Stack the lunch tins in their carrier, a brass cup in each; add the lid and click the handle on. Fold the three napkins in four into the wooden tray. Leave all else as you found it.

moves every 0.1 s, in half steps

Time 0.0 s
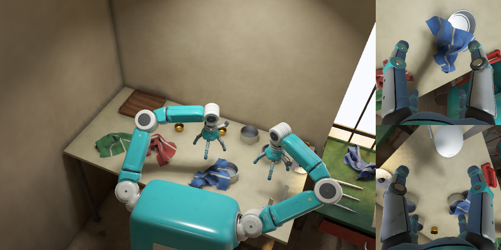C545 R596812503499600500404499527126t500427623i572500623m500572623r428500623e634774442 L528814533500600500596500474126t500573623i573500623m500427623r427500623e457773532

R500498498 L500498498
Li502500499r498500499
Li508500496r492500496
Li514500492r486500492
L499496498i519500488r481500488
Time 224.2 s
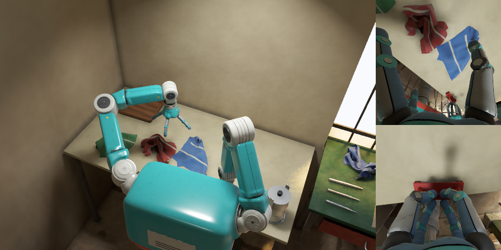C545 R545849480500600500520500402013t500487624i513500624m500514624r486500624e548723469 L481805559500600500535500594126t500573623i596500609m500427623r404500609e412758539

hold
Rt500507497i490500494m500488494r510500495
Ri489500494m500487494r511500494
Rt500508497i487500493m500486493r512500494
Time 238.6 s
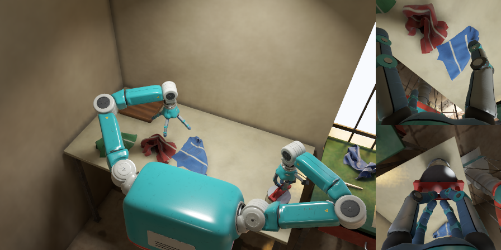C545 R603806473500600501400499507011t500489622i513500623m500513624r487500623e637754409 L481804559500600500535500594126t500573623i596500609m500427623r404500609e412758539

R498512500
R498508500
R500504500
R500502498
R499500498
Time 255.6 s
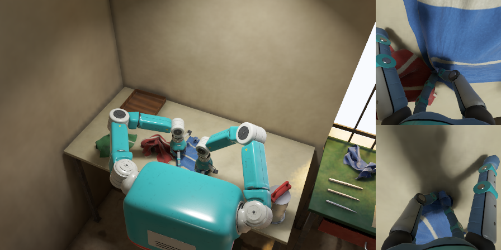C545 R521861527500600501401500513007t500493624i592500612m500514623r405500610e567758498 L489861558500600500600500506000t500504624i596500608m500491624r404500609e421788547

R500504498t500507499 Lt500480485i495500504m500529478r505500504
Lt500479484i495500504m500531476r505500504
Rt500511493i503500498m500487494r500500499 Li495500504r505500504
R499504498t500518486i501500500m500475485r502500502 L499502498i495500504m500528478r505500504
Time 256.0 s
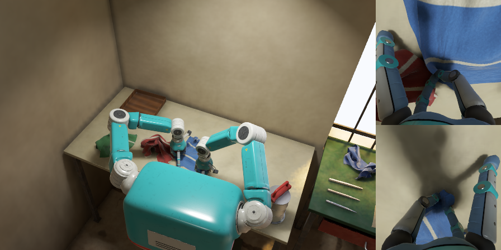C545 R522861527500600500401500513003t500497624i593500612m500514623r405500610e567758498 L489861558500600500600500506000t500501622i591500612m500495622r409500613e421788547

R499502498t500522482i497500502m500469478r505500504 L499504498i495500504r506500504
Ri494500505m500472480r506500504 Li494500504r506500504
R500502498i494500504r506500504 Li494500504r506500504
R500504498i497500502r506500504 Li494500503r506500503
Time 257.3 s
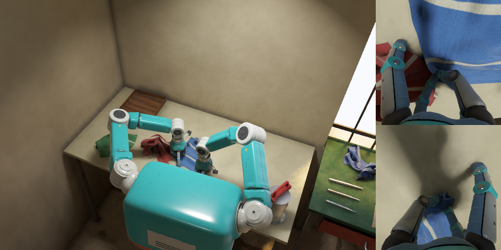C545 R521862527500600501401500513000t500499622i578500621m500511621r424500621e566758498 L489861558500600500600500506000t500501622i575500622m500495622r424500621e420788547

Ri496500502
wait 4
R500502498
hold
hold
L498502500t500485488i502500499m500524481r498500500
L498498500t500502497i509500496m500506494r492500496
L500494498t500522501i516500491m500482500r486500492
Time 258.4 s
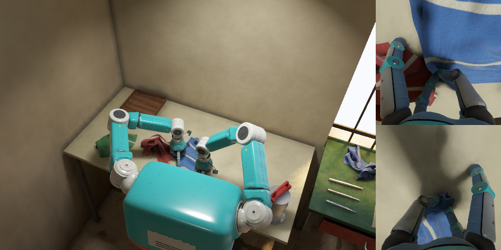C545 R521862527500600500401500513000t500499622i575500622m500511621r424500622e566758498 L489861558500600500600500506000t500505621i581500620m500495620r420500620e420788547

L500490498t500525501i515500491m500473502r485500490
L500486498t500524502i513500490
L500484500i507500494r492500494
L500484500r495500496
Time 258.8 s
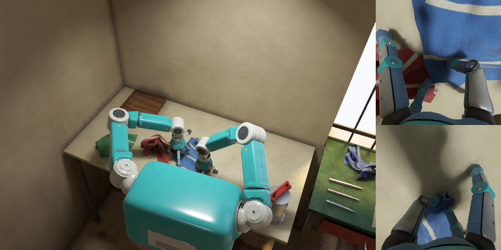C545 R521862527500600500401500513000t500499622i575500622m500511621r424500622e566758498 L489859558500600500600500506047t500530623i593500611m500470623r406500610e420787547

L500486500
L502486499i502500498
L504484499r499500499
L504484499
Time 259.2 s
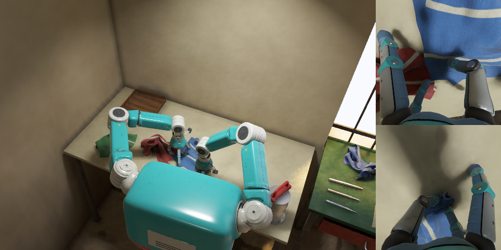C545 R521862527500600500401500513000t500499622i575500622m500511621r424500622e566758498 L490856558500600500600500506050t500531623i592500612m500468623r404500609e420785547

L504486501i502500498
L502486500
L502486499i504500496
L502486499
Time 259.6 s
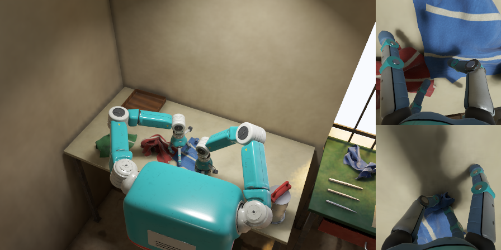C545 R521862527500600500401500513000t500499622i575500622m500511621r424500622e566758498 L490853558500600500600500506050t500531623i592500613m500468623r404500608e421784547

L502486499
L502486500
L502488500
L502490500
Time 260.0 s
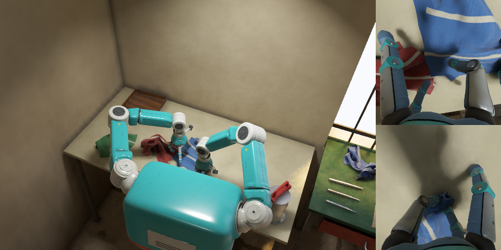C545 R521862527500600500401500513000t500499622i575500622m500511621r424500622e566758498 L491851558500600500600500506050t500531623i592500612m500468623r404500608e421783547

hold
L500496498
hold
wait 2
R500496498500498500500 L493488503500494500500t500509500m500492500
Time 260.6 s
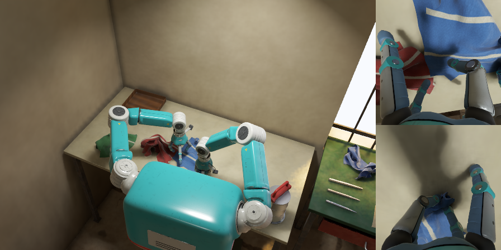C545 R521862527500600500401500513000t500499622i575500622m500511621r424500622e566758498 L491851558500600500600500507050t500532623i592500612m500468623r404500608e421783547

R500486498 L486478507500488500500t500517500m500483500
R498474500500498500500 L479470510500480500500t500524500m500476500
R498464501500496500500 L473462510500474500500t500526500m500473500
R498458501500496500500 L468456513500470500500t500525500m500473499
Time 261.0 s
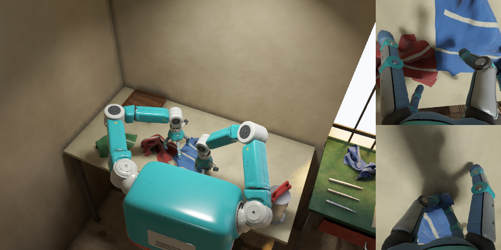C545 R521856527500600500401500511000t500499622i575500622m500511621r425500622e568756497 L486844561500600500597500523105t500560624i592500612m500441624r404500608e417780546

R498456501500496500500 L468454515500468500500t500516500
R498454501500496500500 L468452515500468500500t500509499
R498456501498496500500 L468452515500468500500
R498456501498494500500 L466452515500468502500t500501500
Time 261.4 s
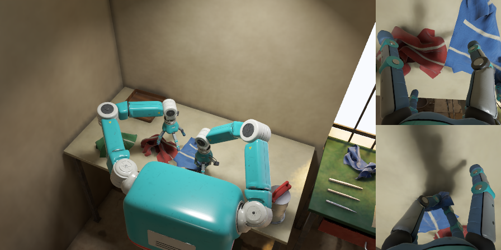C545 R521847528500600499400500507000t500499622i575500622m500511621r425500622e569751495 L479834564500600500589500546126t500573623i592500612m500427623r404500608e411775543

R497456503 L468454513500468502500
R497450503500496500500 L477464509500472500500
R495444505 L484474507500476500500
R494440507500496500500 L486478505500480500500
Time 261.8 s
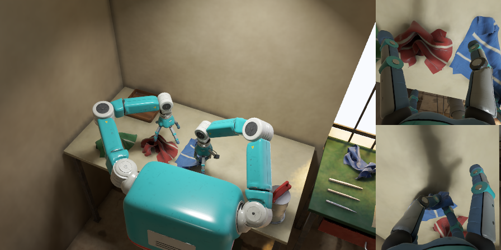C545 R520836529500600499400500505000t500499622i575500622m500511621r425500622e571746492 L474827567500600500577500563126t500573623i592500612m500427623r404500608e407771541

R492440506 L487480503500480500500
R492442508500498500500 L487480503500480500500
R492442508500496500500 L489480504500480500500
R494442509 L489478504500480500500
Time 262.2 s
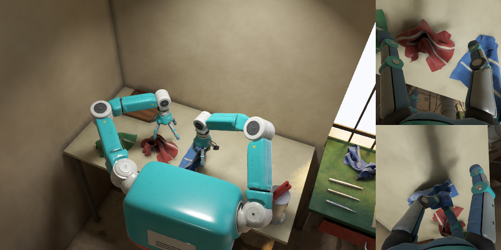C545 R519824531500600499400500502000t500499622i575500622m500511621r425500622e571742490 L472823568500600500567500574126t500573623i592500612m500427623r404500608e405769540

R492442508500496498500 L489478504500480500500
R492440508 L489478504500480500500
R492440508500496500500 L487480503500480500500e496484493
R494442509 L487480503500478500500
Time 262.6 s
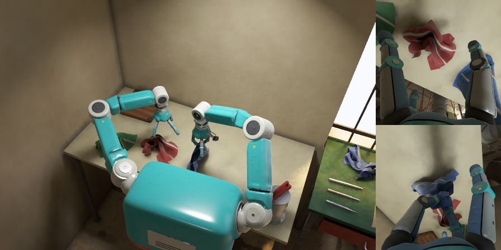C545 R517811534500600499400500499000t500499622i575500622m500511621r425500622e570739488 L469819569500600499554500584126t500573623i592500612m500427623r404500608e404767539

R492442506502498500500 L489478504500478500500
R492440508502496500500 L488478506500480500500
R492440508500496500500 L489478504500480500500
R492442508 L489480504500480502500
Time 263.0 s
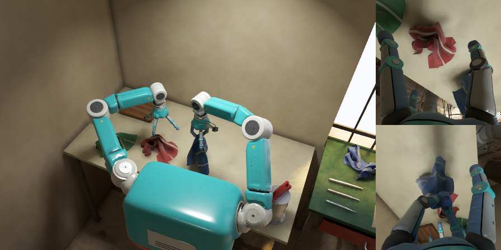C545 R516799536500600500400500497000t500499622i575500622m500511621r425500622e568736486 L467815570500600499540500592126t500573623i592500612m500427623r404500608e403765537

R492440508500496500500 L487478503501478502500
R492440508 L487478503502478500500
R492440506500498500500 L487478503500480500500
R492442506500496500500 L489480504500480500500
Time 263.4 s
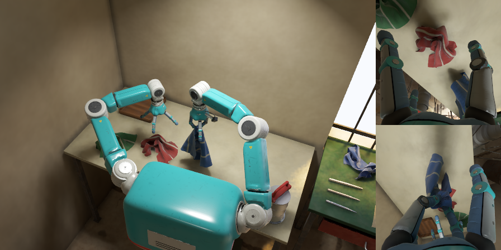C545 R514786538500600500400500495000t500499622i575500622m500511621r425500622e564735485 L464811571500600500525500597126t500573623i592500612m500427623r404500608e402763536

R492442508 L489480504500480500500
R494448507500498500500 L489480504500482500500
R495456505500498500500 L491482502500486500500
R495466503 L494486501500488500500
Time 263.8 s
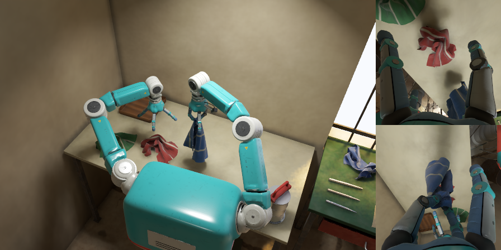C545 R513776540500600500400500493000t500499622i575500622m500511621r425500622e559735484 L462808572500600500513500599126t500573623i592500612m500427623r404500608e401762535

R496476501500498500500 L496490501500492500500
R498486500
hold
hold
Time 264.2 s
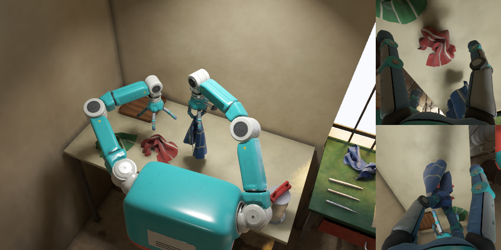C545 R513774540500600499400499492000t500499622i575500622m500511621r425500622e557735484 L462807573500600500510500599126t500573623i592500612m500427623r404500608e401761535

hold
Li502500498
hold
Li504500496
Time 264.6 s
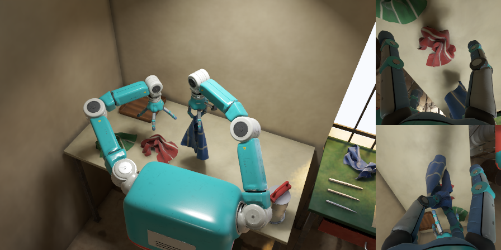C545 R513774540500600499400500492000t500499622i575500622m500511621r425500622e557735484 L462807573500600500510500599126t500573623i591500613m500427623r404500608e401761535

hold
hold
hold
hold
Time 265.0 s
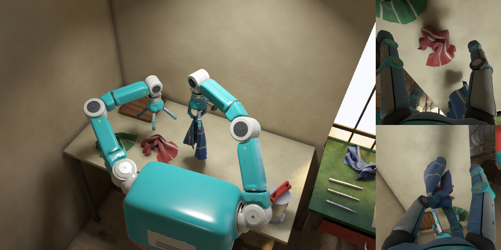C545 R513774540500600499400500492000t500499622i575500622m500511621r425500622e557735484 L462807573500600500510500599126t500573623i592500612m500427623r404500608e401761535

hold
hold
hold
hold
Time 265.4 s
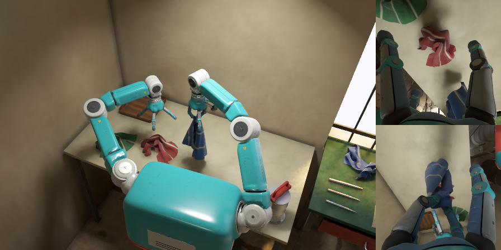C545 R513774540500600499400500492000t500499622i575500622m500511621r425500622e557735484 L462807573500600500510500599126t500573623i592500612m500427623r404500608e401761535

hold
hold
Li502500498
hold
